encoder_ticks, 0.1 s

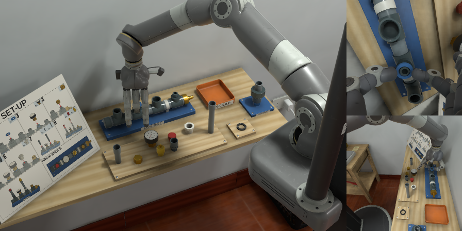R joints 8 69 31 66 -53 65 -134, 735 112 76, -2 1 -100, -80 60 3, 24, tips 0 -24 158, 30 98 175, 0 23 160, -30 95 176. Torso joints 874. Base. Camera -484 941 1395, 56 -46 -68, -64 -77 -1
2135,2829,2403,2803,1449,2784,527,24,0,-24,158,30,98,175,0,23,160,-30,95,176,874,0,0,2048

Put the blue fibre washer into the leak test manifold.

2134,2837,2401,2800,1449,2777,530,9,0,-21,156,30,98,175,0,18,158,-30,95,176,874,0,0,2048
